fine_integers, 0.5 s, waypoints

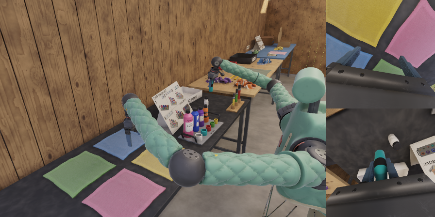R 606 -757 205, 20 -7 -98, 31 95 0, 31. L 888 175 183, 0 0 -100, 0 100 0, 110. Base. Camera 401 1067 774, 31 -87 -39, -95 -32 -5
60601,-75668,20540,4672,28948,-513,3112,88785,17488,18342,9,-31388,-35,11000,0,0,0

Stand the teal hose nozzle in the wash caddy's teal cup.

51978,-56881,20693,4676,29003,-424,2531,88757,17512,18354,8,-31401,-18,11000,5,9,-1
